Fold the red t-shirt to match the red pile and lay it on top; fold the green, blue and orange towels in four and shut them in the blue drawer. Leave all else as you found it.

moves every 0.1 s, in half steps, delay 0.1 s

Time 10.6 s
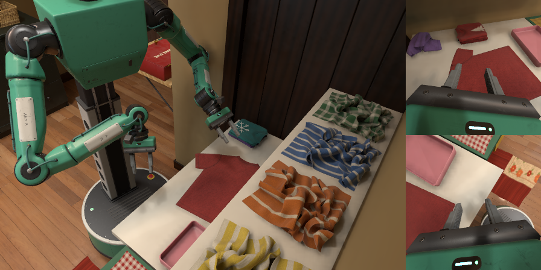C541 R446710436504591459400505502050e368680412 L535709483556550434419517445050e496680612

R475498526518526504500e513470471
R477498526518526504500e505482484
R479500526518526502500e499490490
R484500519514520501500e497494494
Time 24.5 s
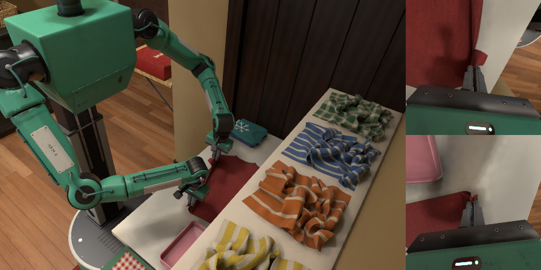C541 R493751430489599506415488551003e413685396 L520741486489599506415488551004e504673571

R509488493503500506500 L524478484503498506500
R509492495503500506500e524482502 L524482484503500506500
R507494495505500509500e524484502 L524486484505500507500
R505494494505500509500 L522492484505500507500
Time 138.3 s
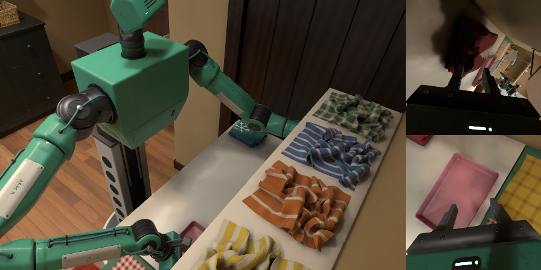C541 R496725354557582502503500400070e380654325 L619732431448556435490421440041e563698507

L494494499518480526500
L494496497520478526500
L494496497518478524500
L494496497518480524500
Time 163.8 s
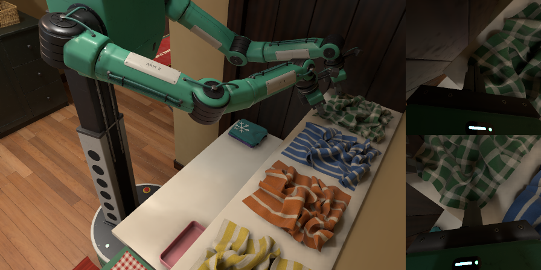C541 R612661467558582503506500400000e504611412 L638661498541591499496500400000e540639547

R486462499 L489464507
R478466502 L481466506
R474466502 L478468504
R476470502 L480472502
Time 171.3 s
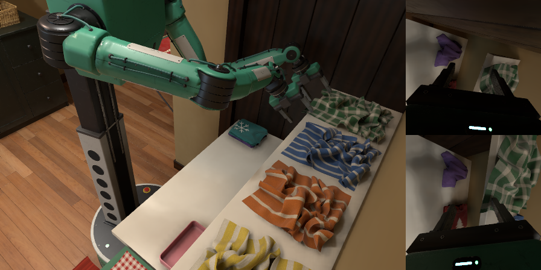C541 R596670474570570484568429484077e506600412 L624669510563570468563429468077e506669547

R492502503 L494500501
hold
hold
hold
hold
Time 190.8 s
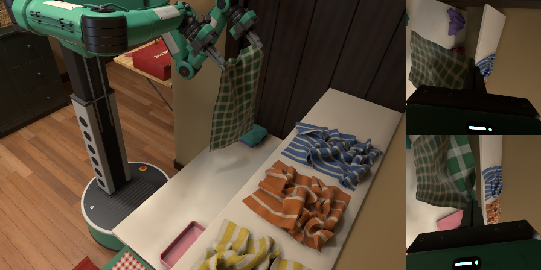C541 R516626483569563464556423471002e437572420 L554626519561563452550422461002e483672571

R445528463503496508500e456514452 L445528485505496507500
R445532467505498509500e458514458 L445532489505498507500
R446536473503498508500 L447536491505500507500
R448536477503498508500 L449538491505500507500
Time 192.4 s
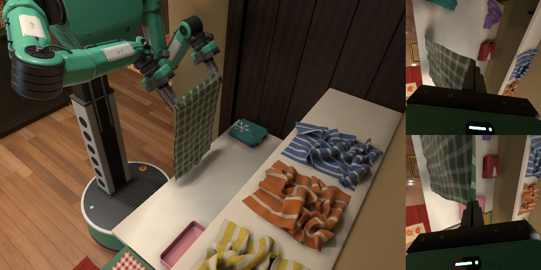C541 R480652464558578475571437467002e409584398 L518652511551578462562437454002e452681577

hold
hold
hold
hold
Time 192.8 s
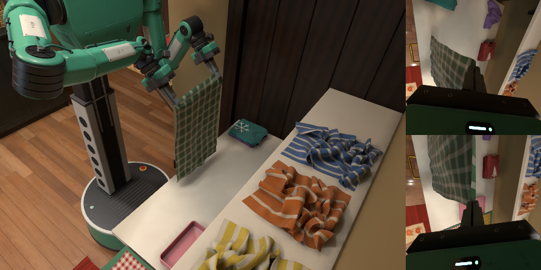C541 R480652464558578475571437467002e409584398 L518652511551578462562437454002e452681577

hold
hold
hold
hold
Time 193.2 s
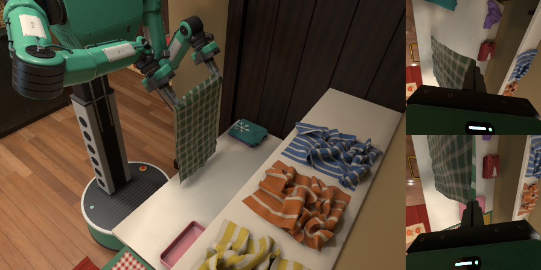C541 R480652464558578475571437467002e409584398 L518652511551578462562437454002e452681577

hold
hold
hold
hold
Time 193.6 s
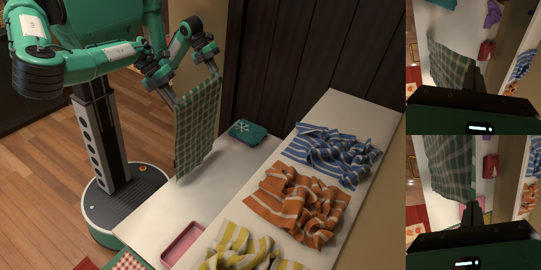C541 R480652464558578475571437467002e409584398 L518652511551578462562437454002e452681577

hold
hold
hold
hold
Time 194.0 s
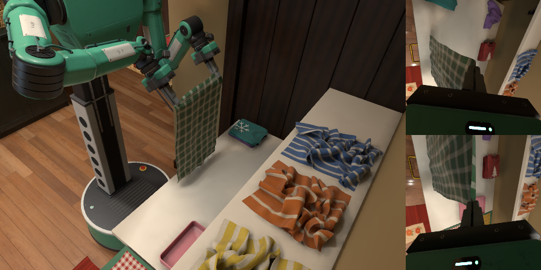C541 R480652464558578475571437467002e409584398 L518652511551578462562437454002e452681577

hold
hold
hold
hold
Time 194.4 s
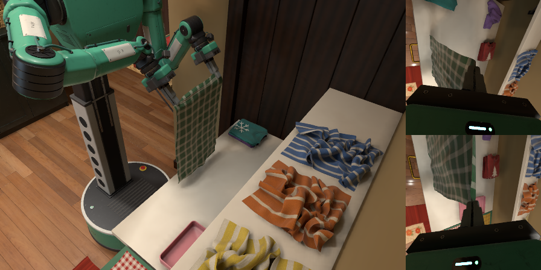C541 R480652464558578475571437467002e409584398 L518652511551578462562437454002e452681577

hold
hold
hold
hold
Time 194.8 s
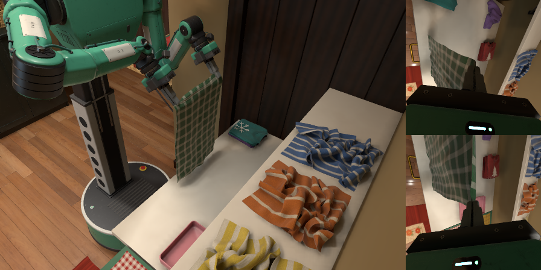C541 R480652464558578475571437467002e409584398 L518652511551578462562437454002e452681577

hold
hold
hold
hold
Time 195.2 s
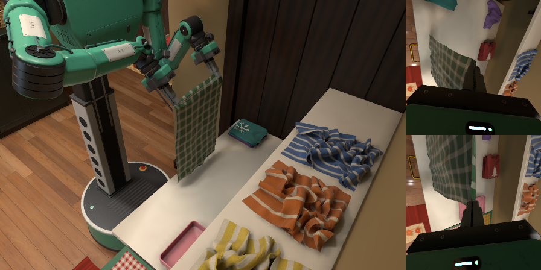C541 R480652464558578475571437467002e409584398 L518652511551578462562437454002e452681577

R505516494 L506514497
R513534489 L511532489
R520540484 L519538486
R526540478e504512502 L528536481
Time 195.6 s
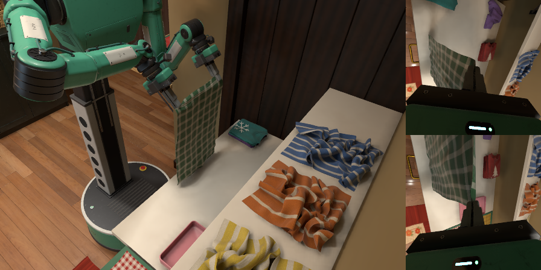C541 R482657462557578474571437467002e409588398 L519656509551578463562437454002e450681579

R535538473 L536536477
R539538469 L541538474
R539540469 L543540472e521498494
R539540469 L541540472e521498494
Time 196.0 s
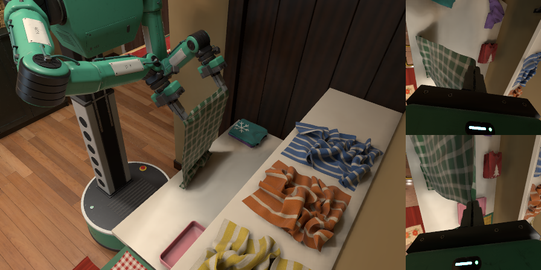C541 R489666456557578474571437467002e409591399 L527665503551578463562437453002e452681578

R539542467 L541542474e519498492
R539544467 L543544474e519496490
R539544467 L543544472e521496486
R539544469 L543544472e522496484
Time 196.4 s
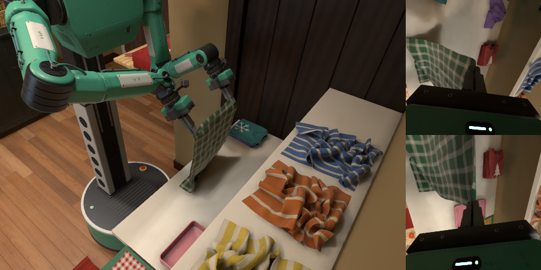C541 R498676449557578474571437467002e411596400 L536675496551578463562437453002e455681576

R539546467 L543544474e522494484
R541544468 L543544474e524494482
R541546466 L545548472e526494480
R543548466 L547548470e530492479
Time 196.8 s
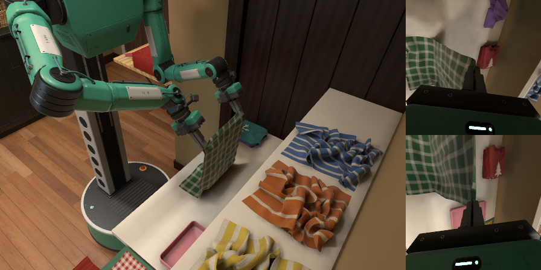C541 R507687442557578474571437467002e414601403 L544686489551578463562437453002e459680572

R544550464498500498500 L547548468498500498500e530490477
R543550466 L547548470e530490477
R541548468 L545548472e530488477
R539544469498502498500 L541544474498498498500e530488477
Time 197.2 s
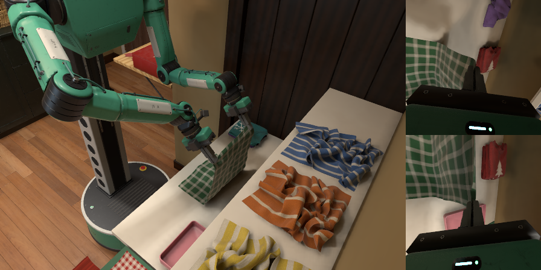C541 R517698434558577474570437468002e418607407 L554698481551577462562436453002e465678567

R533542473 L536540479e526488476
R528538477 L532536483e524490478
R522532480 L526532484
R518528484 L521528488
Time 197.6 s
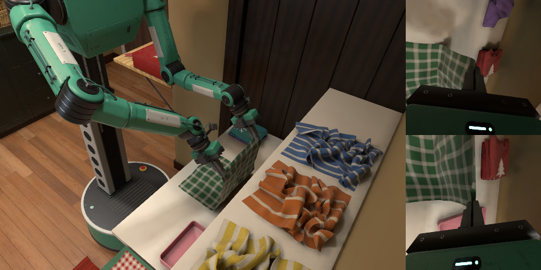C541 R524708429558577474570436468002e422613412 L561707476552577462561436454002e469676563

R511516491 L513514495
hold
L502496504
hold
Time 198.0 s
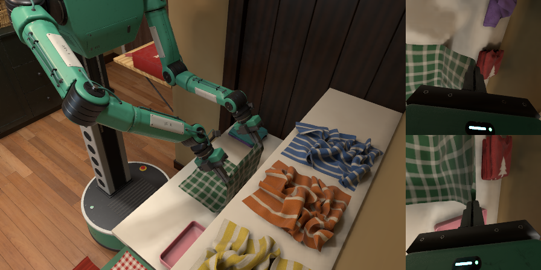C541 R526711427558577474570436468002e423615413 L563710474552577462561436454002e470675562

hold
R500496498
hold
hold
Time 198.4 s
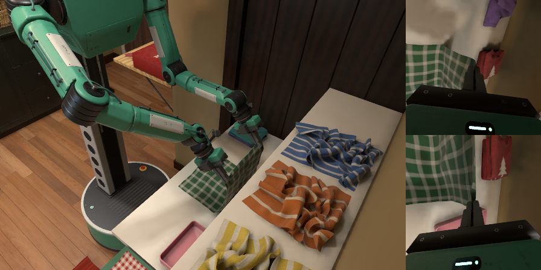C541 R526711427558577474570436468002e423615413 L563710474552577462561436454002e470675562

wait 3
R483502506498500498500 L483502508498500500500
R466508515 L466508515498500498500
R460512522498500496500 L460512522498500496500
R461514527 L461514527496500496500
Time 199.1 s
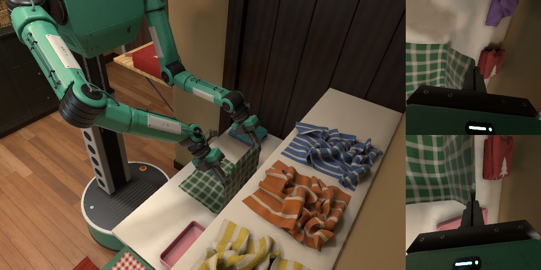C541 R521713429559576473569435469002e419618411 L559712476553576461561435455002e464678566

R463520529498502498500e484522501 L463520531
R463522531496502496500e486522503 L463524533498500498500
R461528533 L463530533498500498500
R457534534498500498500 L459534534498500498500e464508537
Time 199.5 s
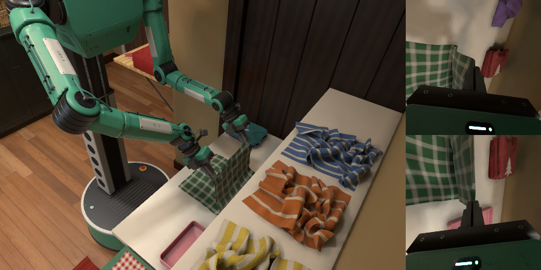C541 R513717436562574472567432469002e415623412 L550717482554574460559433456002e455680573

R457536534498500496500 L456536536498500496500e462508539
R457538532 L456536536498500496500e460506536
R457540532498500498500 L459540534498500498500e461504531
R459540530498500496500 L461540533498500498500e463502527
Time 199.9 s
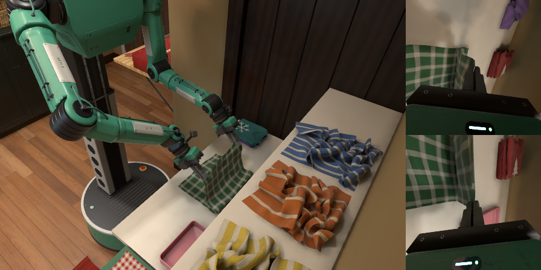C541 R504726443563572471566431470002e410632414 L541725490556572459558431457002e446682582

R461542531498500496500 L461544533498500496500e463502527
R463542529 L463544531496500496500e466500523
R463546529498500498500 L463546529e468498519
R465546527498500496500 L465546529498500498500e472498516
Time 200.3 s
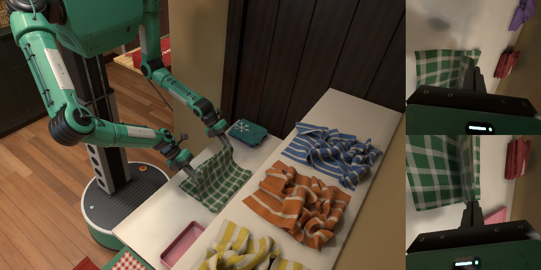C541 R496736450565570471564429471002e406640418 L533735496557570457556428458002e437682588

R465550527 L465550529e473498514
R468550525498502498500 L468550525498500498500e475498508
R472546521 L474546522e480498504
R476540516498500498500 L478540520498498498500e484498501
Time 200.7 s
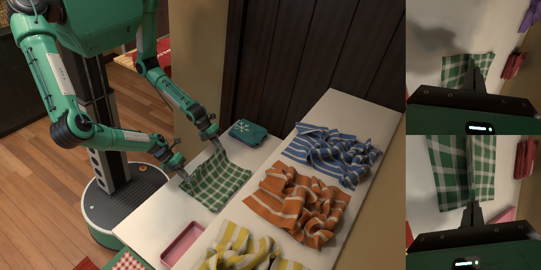C541 R488747456566569470562427471002e403648424 L526747502558569456555427459002e431681590

R483534512498500496500 L485532515498498496500
R487526509 L487526511
R491512505498500500500 L491514507
R496502502498500500500
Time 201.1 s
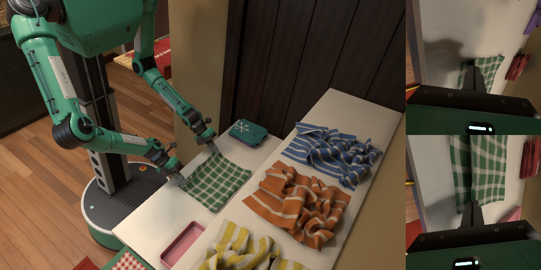C541 R485754458567567470561426472002e401653427 L522753504560567456554426460002e429681589

hold
hold
R498494502500500500514 L500494502498500500514
R498492502 L498490502
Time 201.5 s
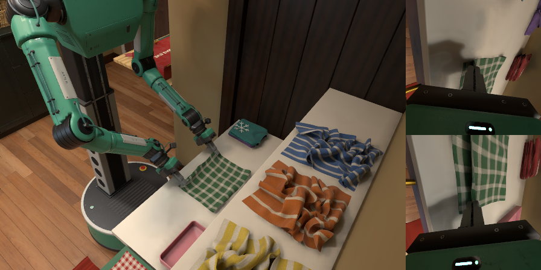C541 R485754458568567469561426472015e401653427 L523753505560567456554426460002e429681590

R498492502 L496490502
R496492504 L496492504
R489490509 L489492509
R480490516 L481490514
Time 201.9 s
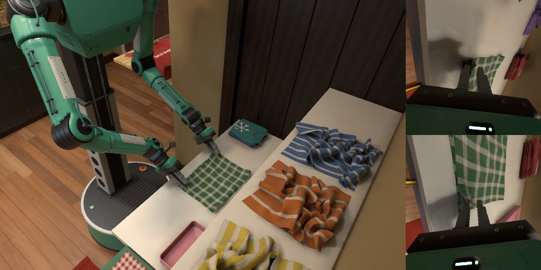C541 R484752459568567469561426472016e401652426 L521752506560567456554426460016e427680591

R472486523 L472486519
R465480527500500500504 L466480525500500500504
R461472531502500502500e491492485 L459472530502500502500
R457464534503500506505 L457462532505500507504
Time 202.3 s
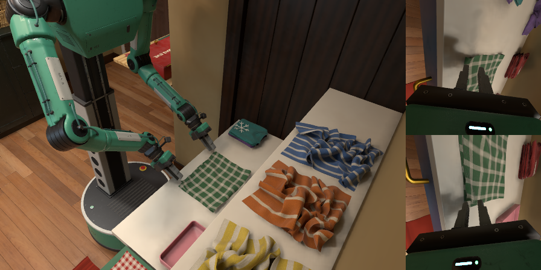C541 R477748465567568470562427472020e397652424 L514748511559568456555426460020e420679597

R457454532505500514500 L457454534509500511500e482488546
R461450531506500519500 L461450531511502515500e490490543
R478466520505500513500 L476468518507502511500e496494522
L493488505e502498504
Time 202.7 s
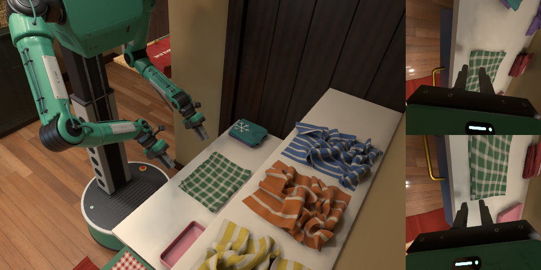C541 R469739470560575473569434469024e397647419 L506739517553575461560434455024e416676606

Le504500498
L500500500
hold
hold
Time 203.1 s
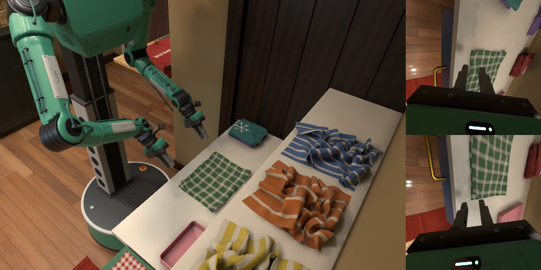C541 R470739470559576473569435469024e397647419 L507739517553575461560434455024e417676605

R500498502 L500500502
R502498502 L502500502
hold
hold
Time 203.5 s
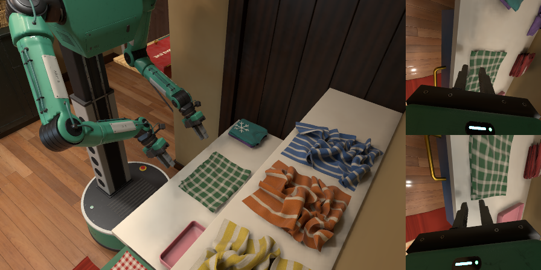C541 R470739471559576473569435469024e397647419 L507739517553575461560434455024e417676606

L500498502
hold
R499506508502502500500 L505496494504506498540
R496518518502508502500 L512492483513518495540
R496524526502510504500 L518488478519526494540
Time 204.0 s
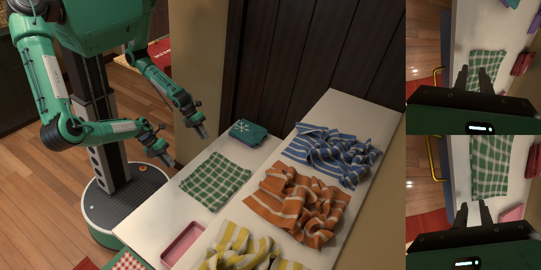C541 R470741472558576472568435466024e397649421 L508738515552576461556435448045e421677606

R495526530502510504500 L518486476521528494525
R495528530504510504500 L519486474521530494500e572510505
R493528529504510504500 L519486474521530494500e574508503
R493526528502512504500 L518484476519528494500e570506499
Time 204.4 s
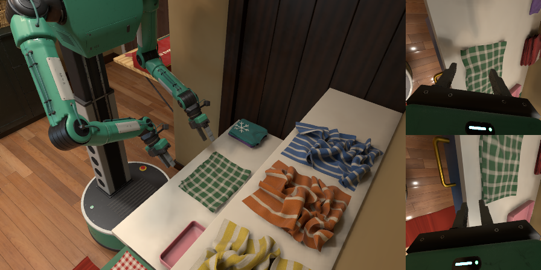C541 R469748478553579469568438460024e399655428 L513735509547580462539443428070e435679607

R493526528502512504500 L518484476519528494500e569502494
R493526529504510504500 L519486474521528494500
R495526528504510504500 L521486474521528494500
R495528528504510504500 L519486474519530494500
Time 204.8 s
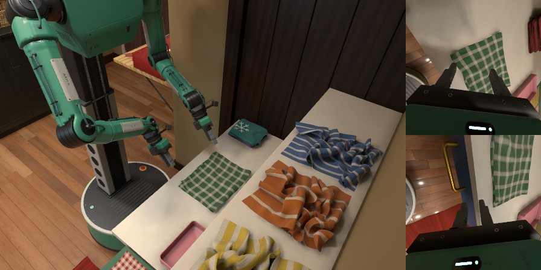C541 R468754485548581467566442453024e400660436 L517733503544583465519454413070e450679604

R495526528502510504500 L518484476519530494500
R496524524502508504500e513514531 L517488473519530494500
R502518516504504504500 L511498467516528496500
R507516511 L508504461514528495500
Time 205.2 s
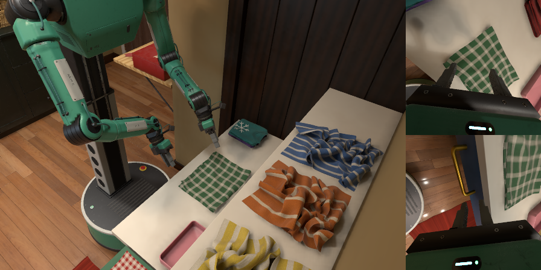C541 R468759489543583466565445448024e402663443 L521731497540586468496466406070e462679600

R509514509502500502500 L506504458513530495500
R507514509504500502500 L504502460512530497500
R507514509504500504500 L506502462514528497500
R509516509 L506504462514528497500e548488464
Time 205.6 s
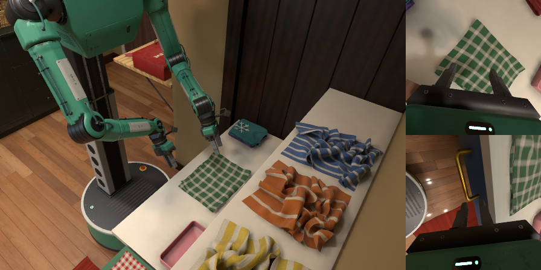C541 R471763492541585467567448447024e404664446 L523733487535588469472478407070e471677593

R511516509502500502500 L506504462512530497500e548486462
R509514509502500502500 L506504462512530497500e542486462
R509514509504500502500 L506504462514528497500
R507516507504500502500 L506502462514528495500
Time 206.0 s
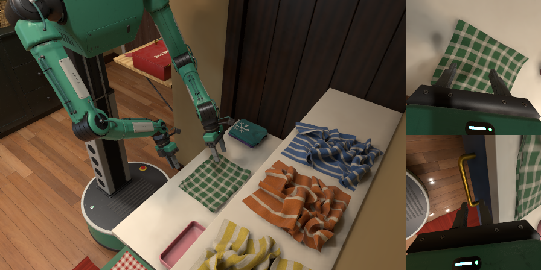C541 R473767493539587469567450446024e406665451 L525734479531590470453487413070e481674585

R507514507502500502500 L506502462514528495500
R507514511502500504500 L506504462514528497500
R507514509502500504500 L506504462512530497500
R505510507502498502500 L503502472510522497500
